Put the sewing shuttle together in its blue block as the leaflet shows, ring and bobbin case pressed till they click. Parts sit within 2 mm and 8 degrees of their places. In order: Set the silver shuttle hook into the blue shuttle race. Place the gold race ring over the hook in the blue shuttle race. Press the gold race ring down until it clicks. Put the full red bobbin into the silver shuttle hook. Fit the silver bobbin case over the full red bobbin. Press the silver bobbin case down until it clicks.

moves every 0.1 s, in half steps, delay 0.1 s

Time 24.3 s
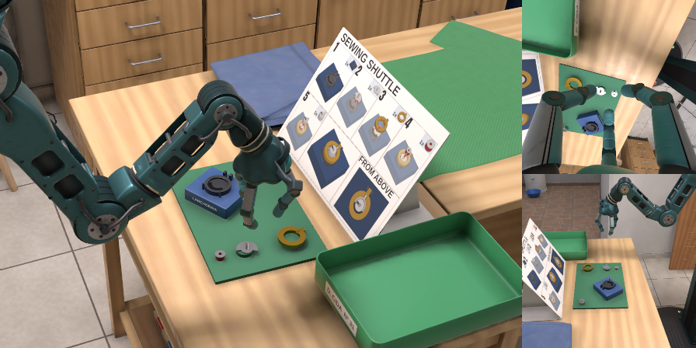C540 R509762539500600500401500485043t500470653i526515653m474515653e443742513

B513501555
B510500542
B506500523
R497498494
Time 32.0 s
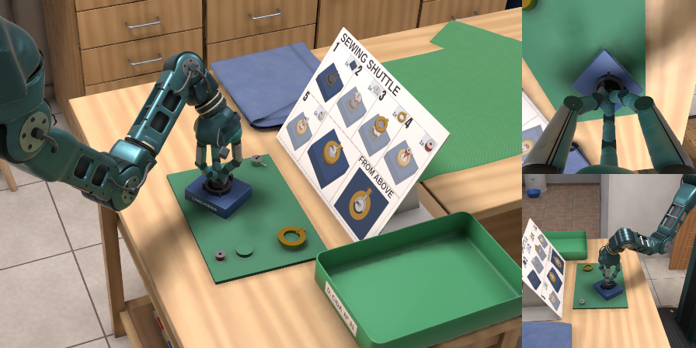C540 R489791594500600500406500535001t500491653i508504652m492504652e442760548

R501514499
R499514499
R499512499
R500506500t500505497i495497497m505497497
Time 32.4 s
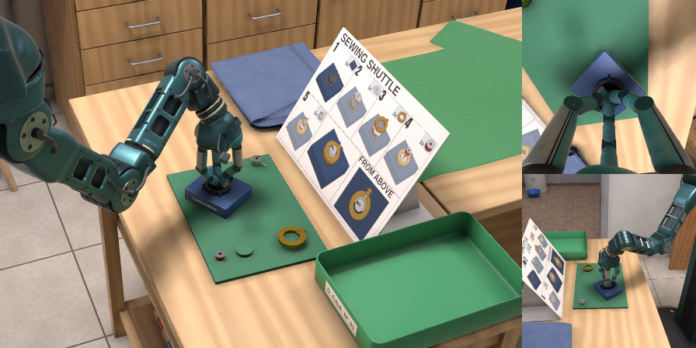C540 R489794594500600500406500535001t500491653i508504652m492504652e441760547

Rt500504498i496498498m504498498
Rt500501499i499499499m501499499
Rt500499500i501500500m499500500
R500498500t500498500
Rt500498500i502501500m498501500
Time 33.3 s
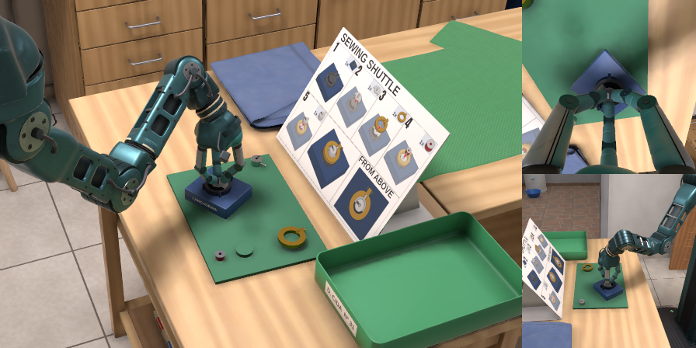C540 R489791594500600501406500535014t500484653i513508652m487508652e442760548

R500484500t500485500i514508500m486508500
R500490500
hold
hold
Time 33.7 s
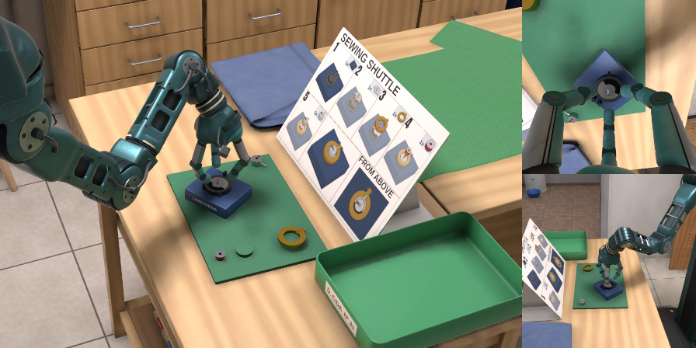C540 R489789594500600501406500535044t500469653i526515652m474515652e442759548

hold
hold
R506490494500498500500t500495500i505503500m495503500
R517482486t500489500i509505500m491505500
R543484464500496500500t500488500i511506500m489506500
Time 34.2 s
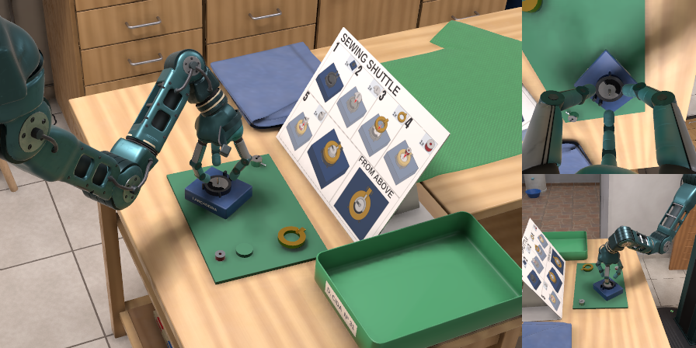C540 R490787593500600501406500534054t500464653i530518653m470518653e443759548

R566492444500494500500
R583498430500492500500t500496500
R586498428500490500500
R586500428499490499500
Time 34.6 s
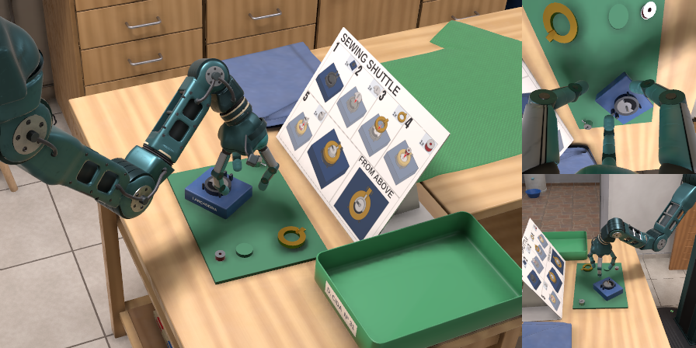C540 R508786579500600500404499528071t500456653i538522652m462522652e450760542

R583502430499490499500
R580506433500490500500
R573512437500492500500
R554526453500494497500
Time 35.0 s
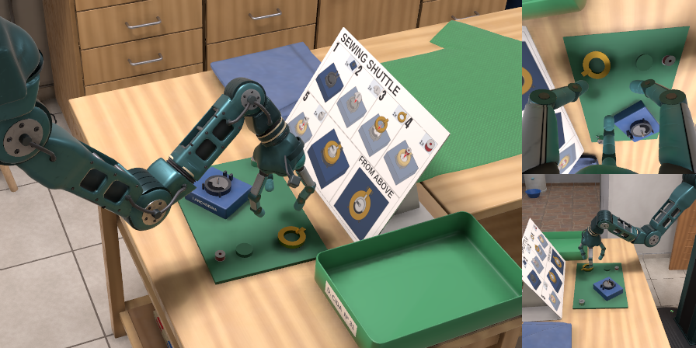C540 R524788565499600500402499522071t500456653i538522652m462522652e458759535

R534538469500496497500
R516536487
R504524496500498500500
R500512500
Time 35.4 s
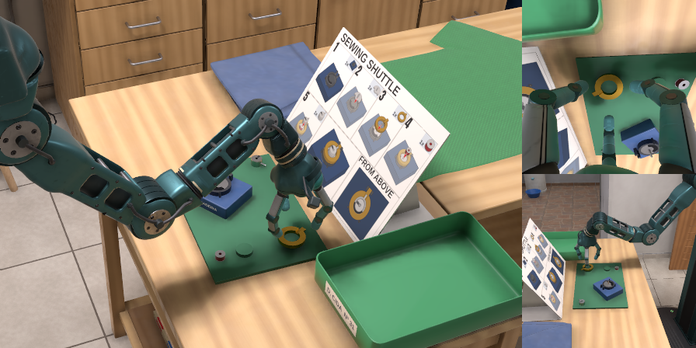C540 R527794563500600500402500520071t500456653i538522652m462522652e459760531

hold
hold
hold
R499512501t500501500i499499500m501499500
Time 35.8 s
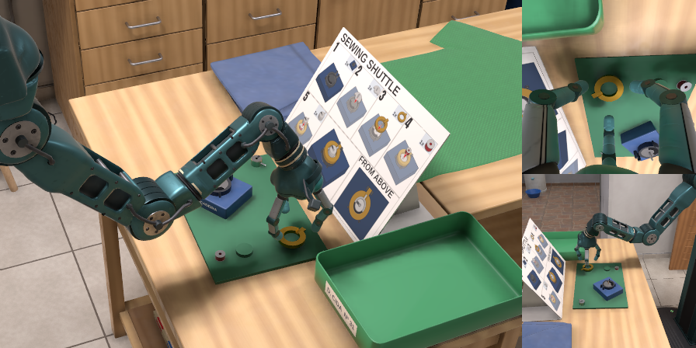C540 R527794562500600500402500520071t500456653i538522652m462522652e459760531

R499526501t500505499i494496499m506496499
R500536500t500503500i498499500m502499500
R500536500t500504499i496497499m504497499
R500530500t500500501i501500500m499500500
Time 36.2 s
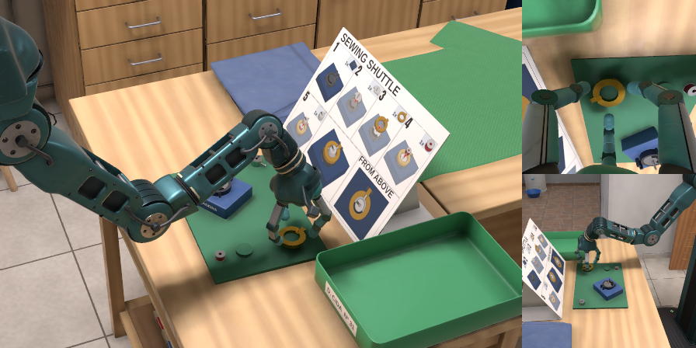C540 R527801563500600500402500520064t500460652i535520652m465520652e457761530

R500520500
hold
hold
Rt500500499
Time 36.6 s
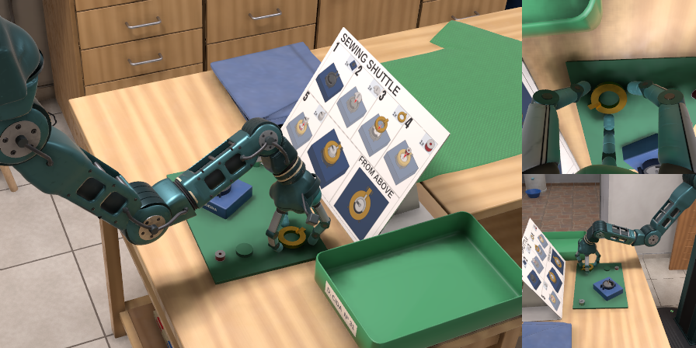C540 R527803563500600500402500520065t500459653i535520652m465520652e457762530

Rt500506499i496498500m504498500
hold
Rt500505500
Rt500504500i496498500m504498500
Rt500504500
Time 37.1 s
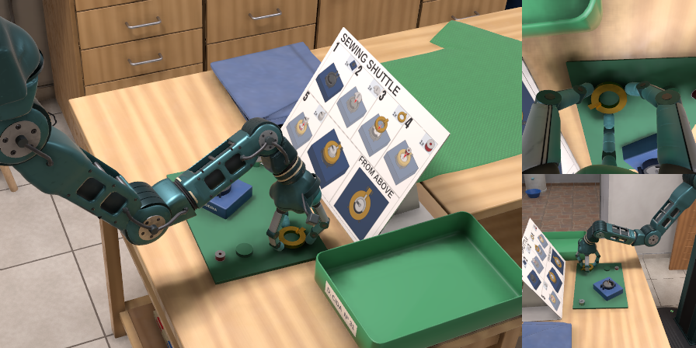C540 R527803563500600500402500520053t500466652i531518652m469518652e457762530

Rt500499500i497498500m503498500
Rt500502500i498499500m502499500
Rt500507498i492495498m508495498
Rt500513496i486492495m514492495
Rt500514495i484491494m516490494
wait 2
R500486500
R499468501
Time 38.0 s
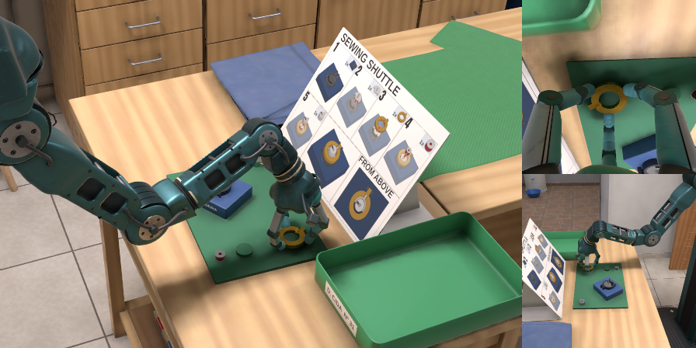C540 R527803563500600500402500520050t500467652i529517652m471517652e457762530

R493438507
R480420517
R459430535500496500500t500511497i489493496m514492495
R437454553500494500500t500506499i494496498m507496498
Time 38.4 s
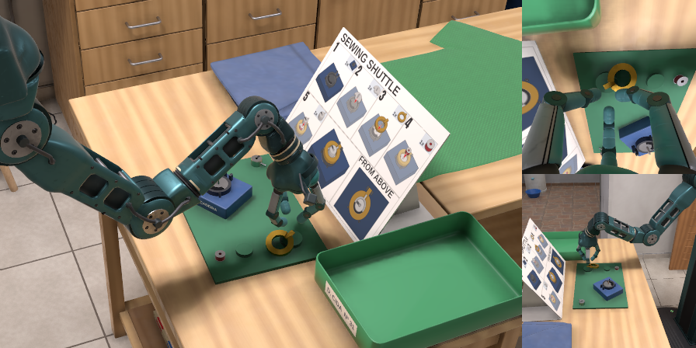C540 R523789566500600501402500519019t500480648i515509647m485508647e458760534

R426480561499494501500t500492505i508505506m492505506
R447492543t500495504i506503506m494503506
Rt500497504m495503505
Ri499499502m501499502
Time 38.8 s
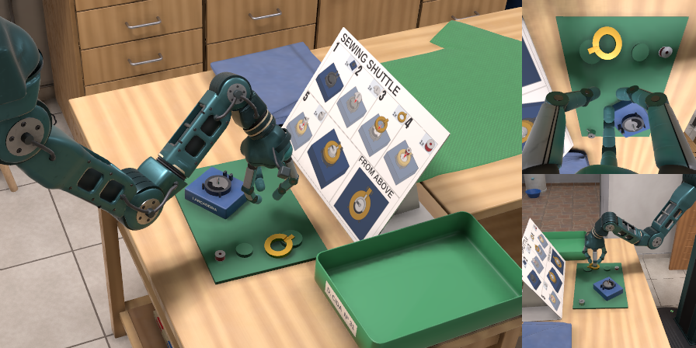C540 R512786575500600500401500516028t500476652i519511652m481511652e453761538

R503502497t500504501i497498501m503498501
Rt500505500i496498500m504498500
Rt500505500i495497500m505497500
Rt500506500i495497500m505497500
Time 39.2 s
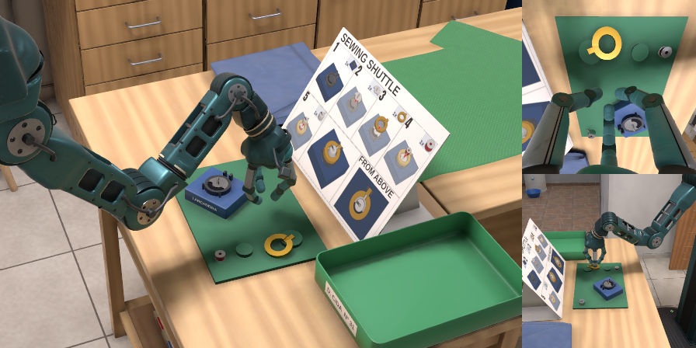C540 R512786575500600500401500516018t500482652i515509653m486508653e453760538

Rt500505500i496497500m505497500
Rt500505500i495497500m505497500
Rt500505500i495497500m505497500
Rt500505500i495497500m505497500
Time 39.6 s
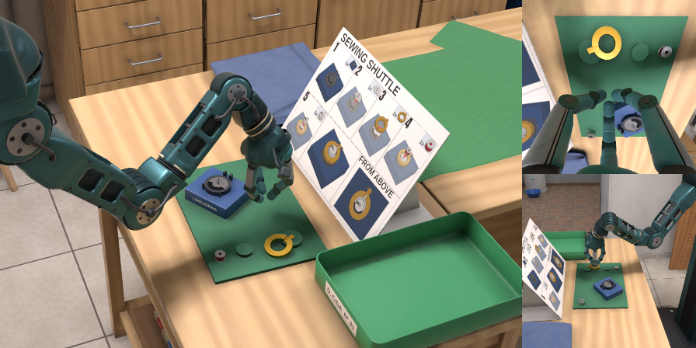C540 R512786575500600500401500516007t500488653i510506653m490506653e453760538

Rt500505500i495497500m505497500
Rt500499500i501501500m498501500
R504502490500502500500t500492500i507504499m493504499
R512504478500506500500t500487500i512507499m488507499
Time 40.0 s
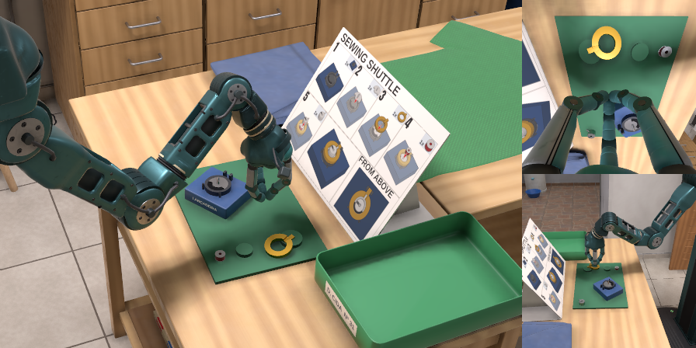C540 R513786574500600500401500517005t500489653i509505653m491505653e453761537

R523508458500512500500t500483500i515509500m484509500
R532510444500518500500t500482500i517510500m483510500
R533510440500518500500t500482499i517510500m483510500
R529510447500516500500t500482500i517510500m483510500
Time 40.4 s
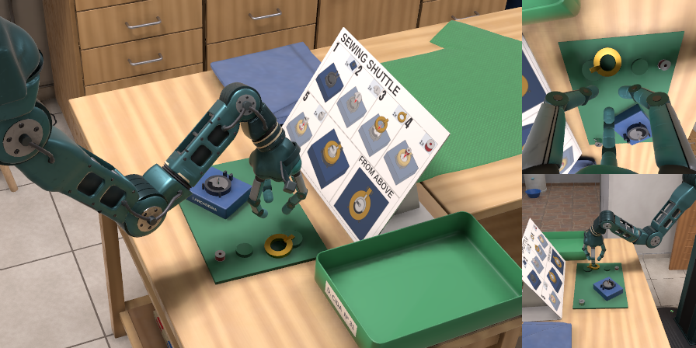C540 R518788564500600500404500527046t500467653i527516652m473515653e455761533

R519508462499512499500t500484500i515509500m485509500
R512504478499508499500
R506502489
hold
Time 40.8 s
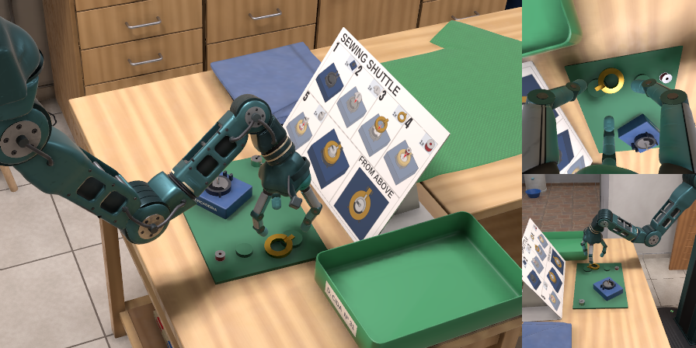C540 R521789558500600500406500533079t500452653i541524652m459524653e456762530

hold
hold
R500524500
R500550500
R499560501
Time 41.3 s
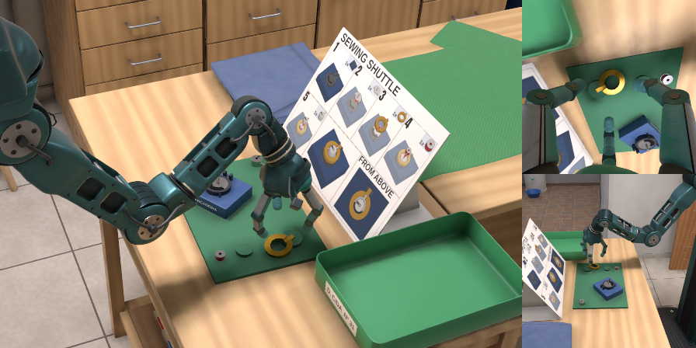C540 R521793558500600500405500533080t500452653i542524652m458524653e455763529

R500554500
R500542500
R500528500
R503516503
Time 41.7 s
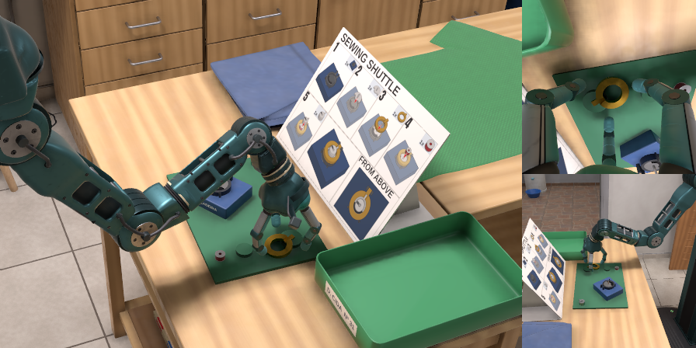C540 R521803558500600500405500533080t500452653i542524652m458524653e453765528

R506508506
R514502512
R518500516
R522498520
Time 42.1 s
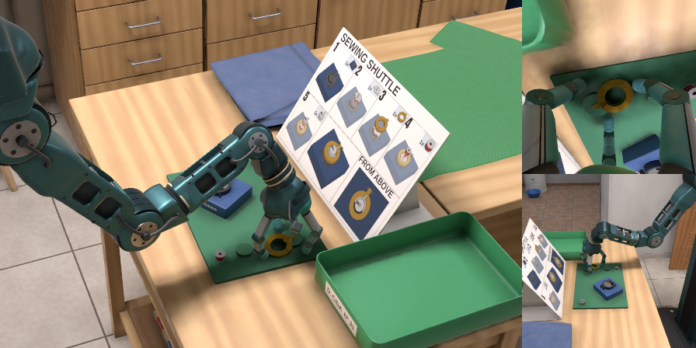C540 R523804560500600500405500533080t500452653i542524652m458524653e455763529

R522498520
R521498519
R517500514i499499500
R513498510
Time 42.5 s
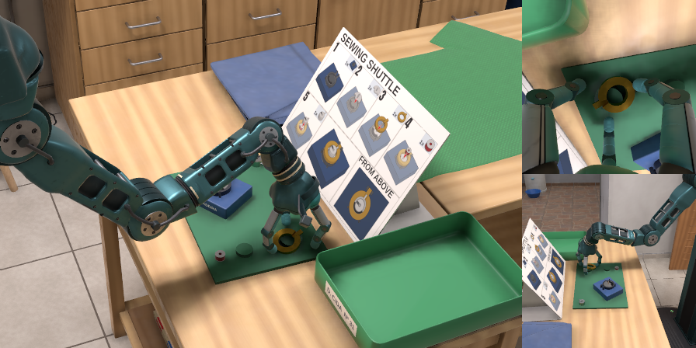C540 R527804563500600499406500533081t500452653i544525652m458524653e459760532

R507498507i497498500
R501486501
R499472499i495497500
R497460497i495497500
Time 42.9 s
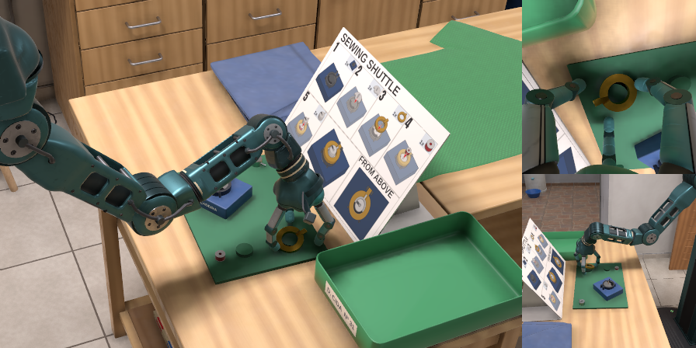C540 R528802564500600500405500533081t500452653i543525653m458524653e459759533

R497454497i498499500
R499462499i501500500
R500476500
R500488500
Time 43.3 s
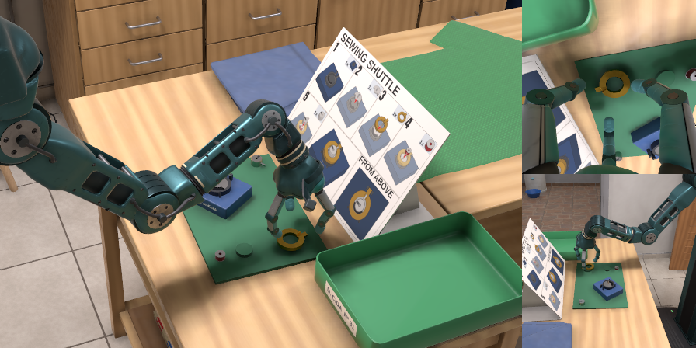C540 R528794564500600500405500533079t500452653i541523653m458524653e460758534

hold
hold
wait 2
R496504496500506500500t500505500i496497500m504497500
R493510490500514500500
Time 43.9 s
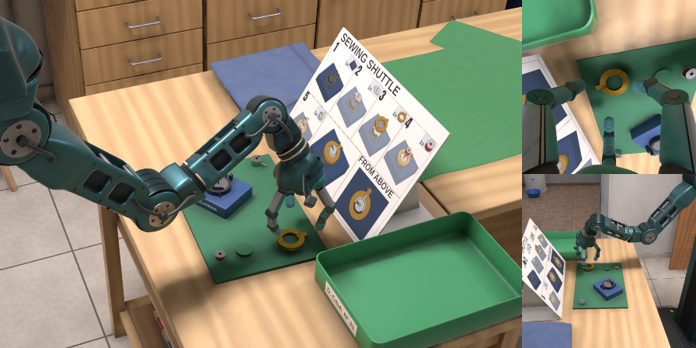C540 R528793564500600500406500534078t500452653i541524653m459524653e461758534

R490524484500518500500t500505500
R490536484500520500500t500501500i499499500m501499500
R493540490500514500500t500505499i494497499m506497499
R497534497t500503500i498499500m502499500
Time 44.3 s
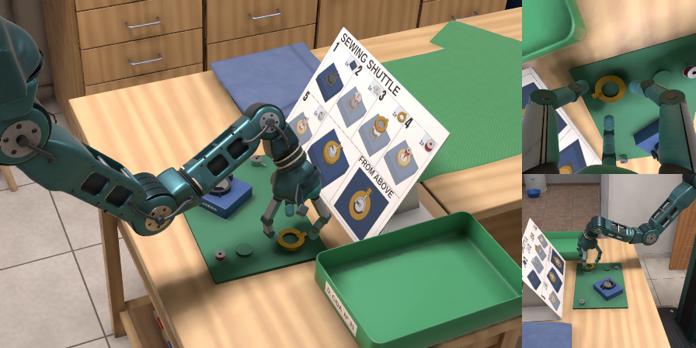C540 R526799561500600500411500545070t500457653i538522653m462522653e459760532

R500526500t500505499i495497499m505497499
R500516500t500500501i501500500m500500501
R500506500t500499500
Rm499501500
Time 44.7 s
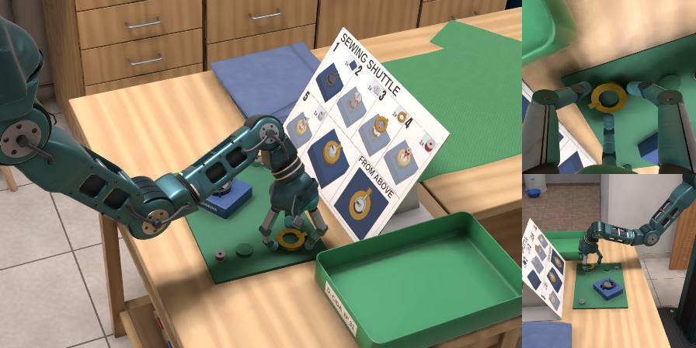C540 R526803561500600500411500546062t500460653i534520652m466520652e458761532

R500500500
Rt500503500i498499501m503498500
Rt500505500i496498500m504498500
Rt500505500i496498500
Rt500505500i496497500m504497500
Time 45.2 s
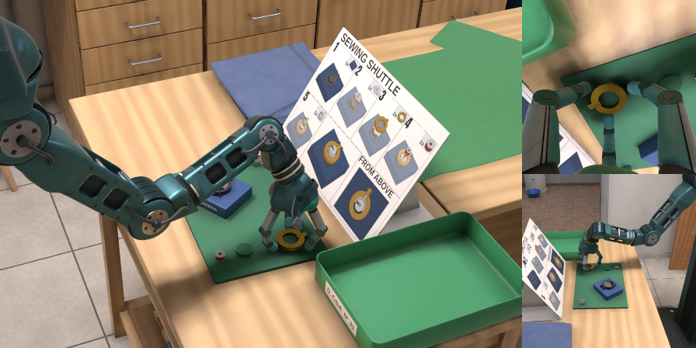C540 R526803561500600500411500545059t500462652i533519652m467519653e458761532

Rt500505500i496498500m501500500
Rt500505500i496498500
Rt500501500i499499500m502499500
Rt500505498i493496497m509495497
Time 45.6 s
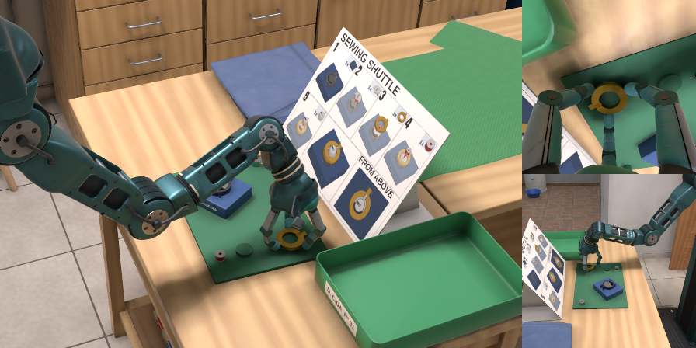C540 R526803561500600500411500545054t500467653i530517653m468519653e458761532

Rt500510496i486492495m516491494
Rt500513495i483490493m519489493
Ri484491494
Rm517490494
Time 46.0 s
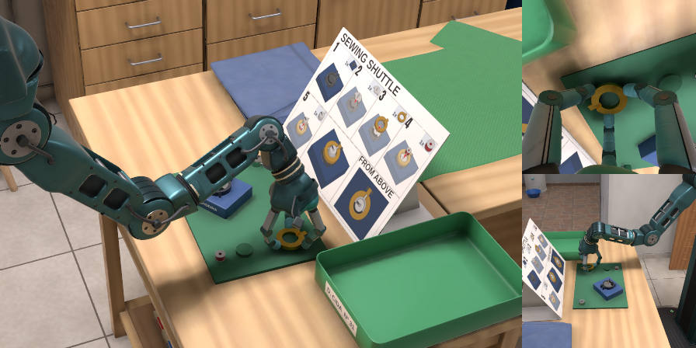C540 R526803561500600500411500545050t500468652i529516652m470517652e458761532

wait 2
R499486499
R497466500
R491436508500498500500
R480418520500494500500
R458430538500488500500
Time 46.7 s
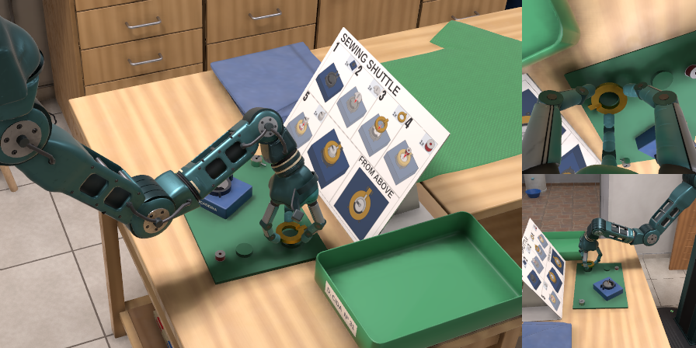C540 R525794562500600500411500545050t500468652i529517652m470517652e459759534

R440454556500482500500
R424478568499478501500
R421492571499476501500
R418500571500476503500
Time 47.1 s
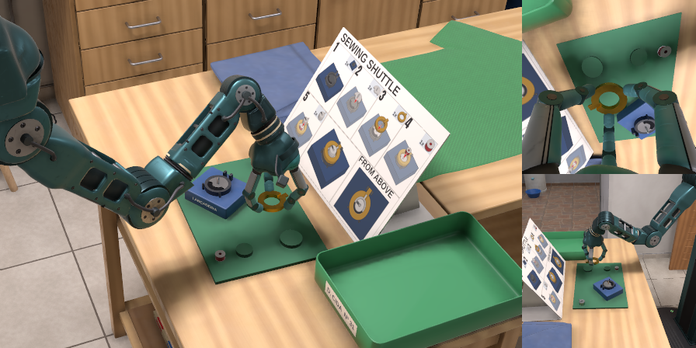C540 R512786574501600500405501532050t500468652i529517652m470517652e452760540

R420502570501476501500
R426502567501478501500
R433504560500480500500
R446512550500482500500
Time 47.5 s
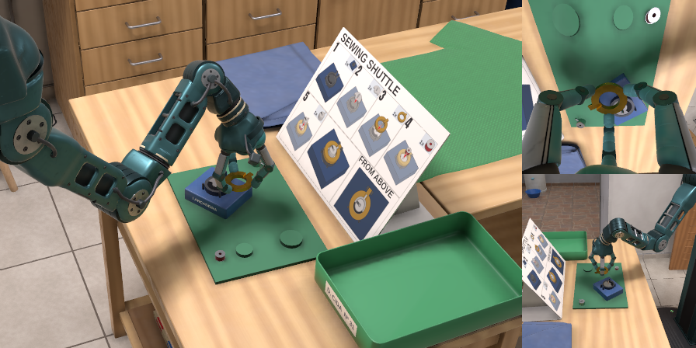C540 R496786588500600500401500517050t500468652i529517652m470517652e444761544

R460522536500486500500
R477524519
R490520507501498501500
hold
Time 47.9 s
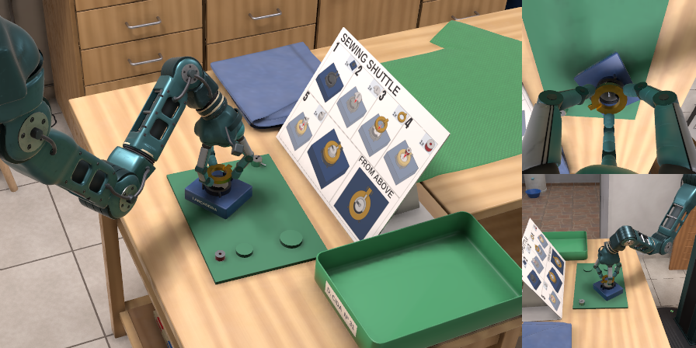C540 R489791594500600499400501509050t500468652i529517652m470517652e441762545

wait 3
R500500500i484492494
Ri484492494
Ri484492494
Ri484492494
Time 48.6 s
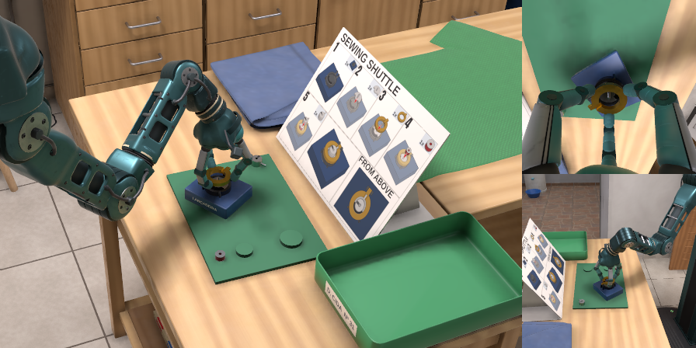C540 R489791594500600500400500508050t500468652i529516652m470517652e441762545

R500500500500498500500i484492494
R500506500500492500500i484492494
R500512500500486500500i484492494
R500512497i484493494
R501508499i484493494
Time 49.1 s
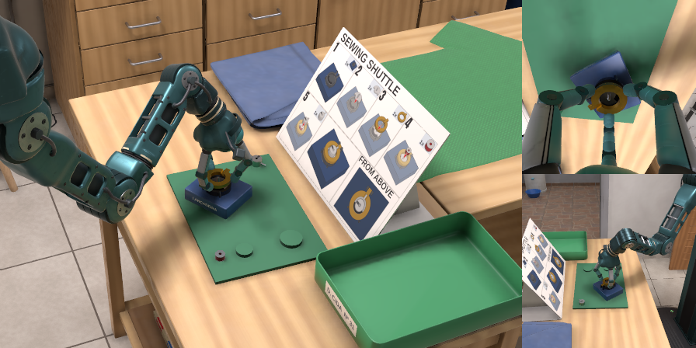C540 R489793594500600500400500502050t500468652i529517652m470517652e440763543

R500504500500506500500i484493494
R500502500500514500500i484493494
R500500500500518500500i484493494
R500502500500516500500i484493494
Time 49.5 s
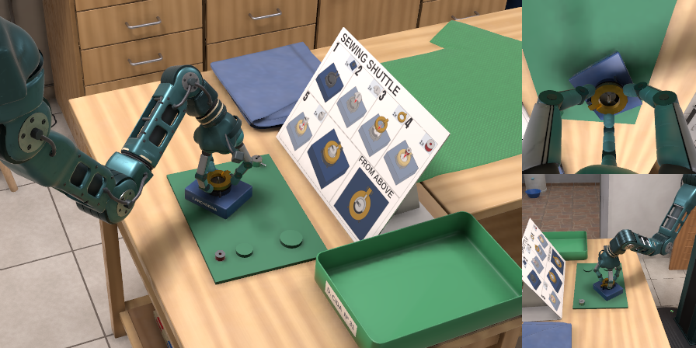C540 R489794594500600500400500510050t500468652i529516652m470517652e440763544

R500504500500502500500i484493494
R501506499500488500500i484493494
R500504500500488500500i484493494
Ri484493494
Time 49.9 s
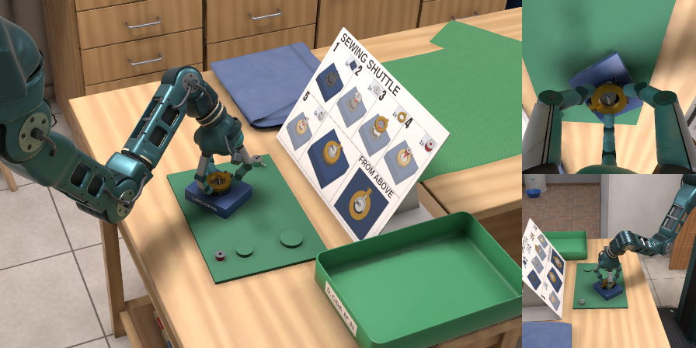C540 R489795594500600500400500507050t500468652i528516652m470517652e440763543

Ri484493494
Ri484493494
Rt500509497i488495496m512493496
Rt500503499i496498499m504498499
Rt500499500i501500500m499500500
R500500500t500499500i501501500
Rt500498500i502501500m499501500
Rm499501500
hold
R500496500
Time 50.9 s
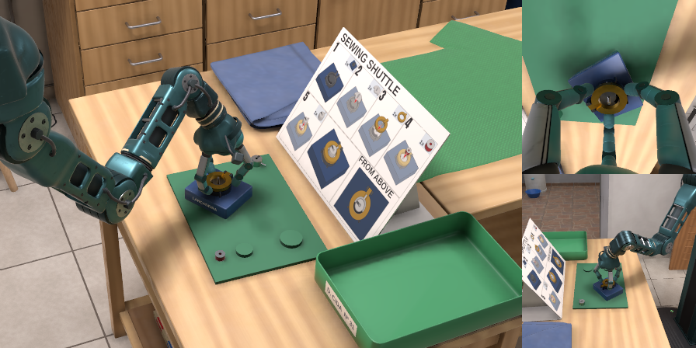C540 R489795594500600500400500506056t500465652i531518652m468519652e440763543

R500492500t500499500i501500500
R500482500t500498500
R497478500t500502501i499499501m502499501
R499484501t500504501i497498501m504498501
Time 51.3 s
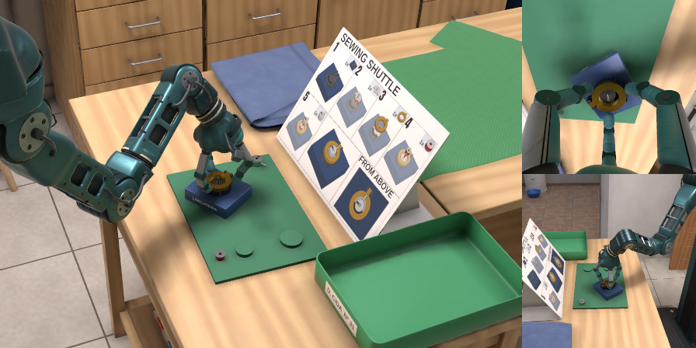C540 R489792594500600500400500507057t500464652i531518652m468519652e440763544

Rm504498500
Rt500505500i496498500m505497500
Rt500502499i498499499m502499499
Rt500509497i490494496m511494496
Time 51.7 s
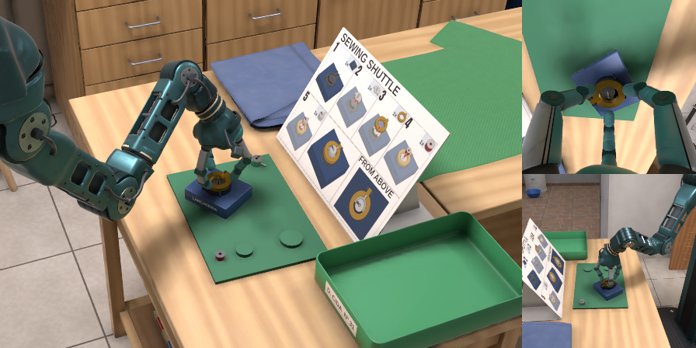C540 R489791594500600500400500506046t500469653i528516652m473516653e441762544

Rt500502500i498499500m502499500
R499506499t500506499i493496498m507496498
R499512499t500511496i487492494m514492494
R499520499t500498501i502501501m498501501
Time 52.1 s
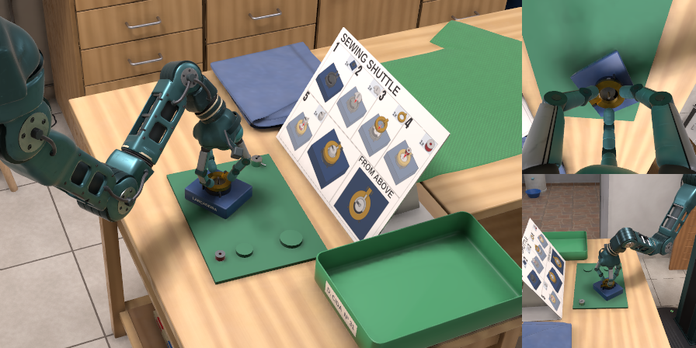C540 R489792594500600500400500506029t500476651i520511650m481511650e440763544

R499522499t500494502
R497524497t500489504
R497528497t500487504i511506505m489506504
R499530499t500485505i513507506m488507505
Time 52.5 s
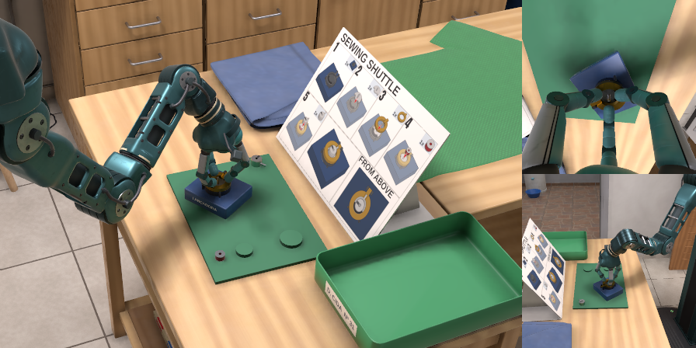C540 R489793594502600501400502507023t500479649i517510648m483510649e440763543

Rt500484506i514508506m486508505
Rt500482506i516509506m485509505
Rt500480507i518510507m483510506
R499528499t500479506i520511507m481511506
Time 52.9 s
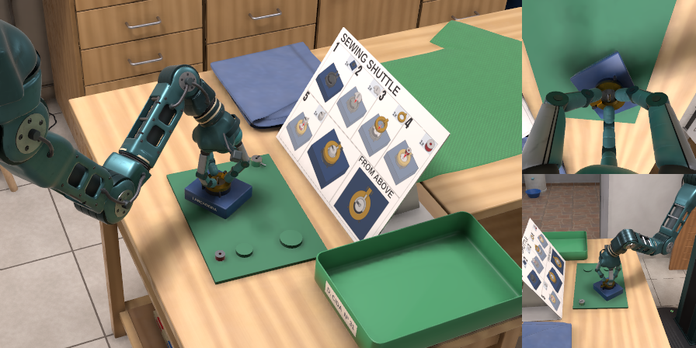C540 R489793594502600501400502507028t500477650i518511649m480511650e440763544

R499524499t500479506i520512507m483510506
R499518499t500480505i520512506m483510505
R497508497t500501500i521512506
R497496497t500511498i521512506m484509505
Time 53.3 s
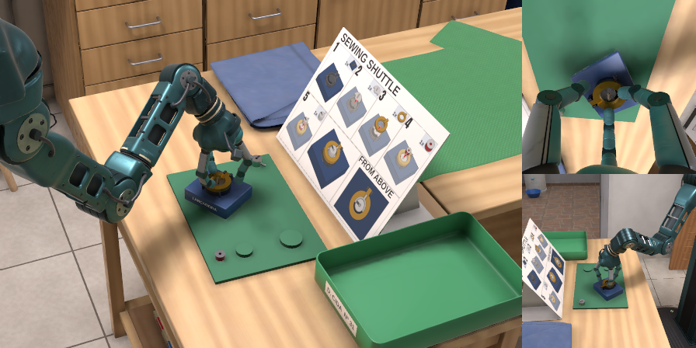C540 R489792594500600501400500506055t500460655i525514652m466520655e440763544

R496478490t500513497m496502501
R499462479500496500500i503501500m509495498
R504466446500490500500i489494497m512493497
R507482415500486500500t500504499i487493496m508496497
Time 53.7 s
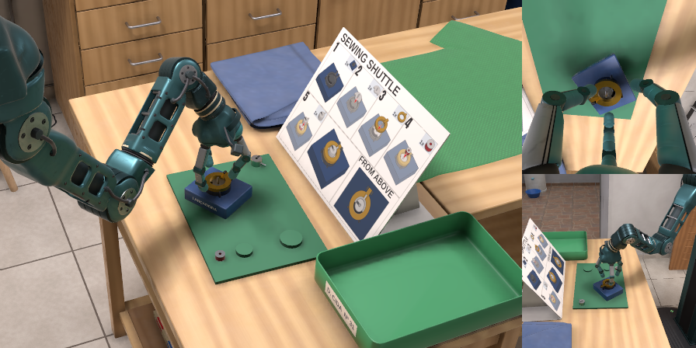C540 R488787589500600500400500503054t500470653i536521655m470517654e441764542

R510496398500486500500i489494497m507496499
R508500397500486500500t500501500i495497498m502499499
R507500398499488501500t500506498i489494496m510494497
R506502400499488501500t500501500i498499500m502499500
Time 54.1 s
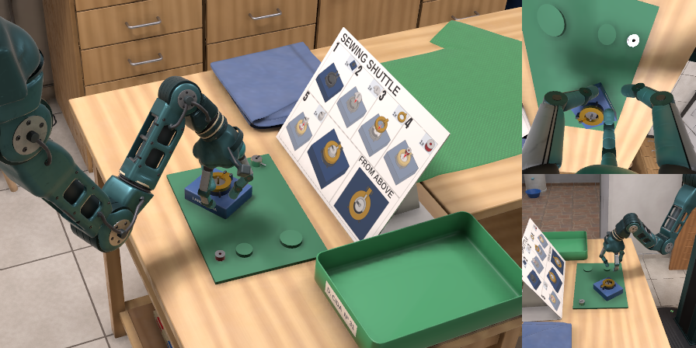C540 R490786568500600500400500493038t500473652i525514652m476514652e439770529

R505510408499490499500t500504498i495497498m506497498
R505522419499492499500t500511496i488493495m513493494
R504534443t500498501i501500501m498501501
R503540466
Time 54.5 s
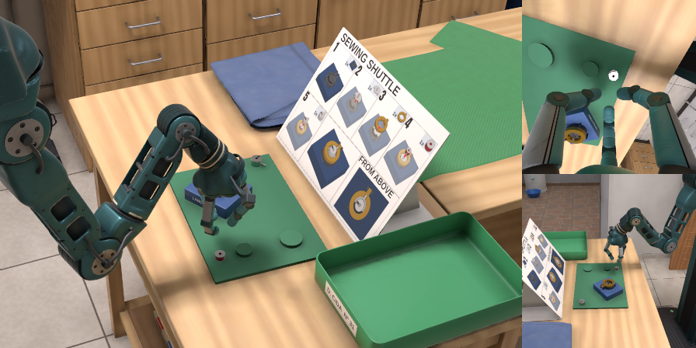C540 R491790552500600500401500488018t500482649i515509649m486508648e434775517

R500534486
R500522497
R500510500
hold
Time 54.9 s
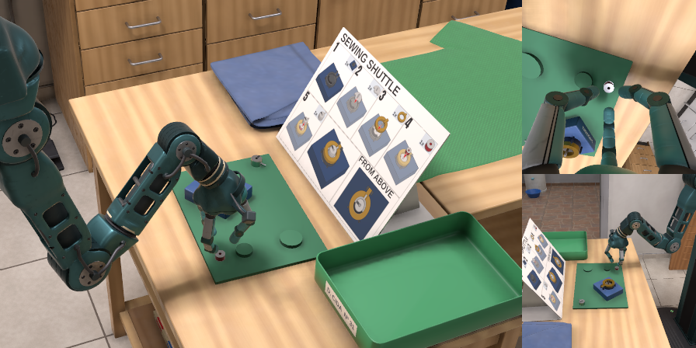C540 R491795550500600500401500488035t500474652i522513652m478513652e432776515

hold
R501514499t500503500i498499500m502499500
R501526499t500502499i497498499m503498499
R501536499t500504499i494497498m506497498
R501538499t500501500i499500500m501500500
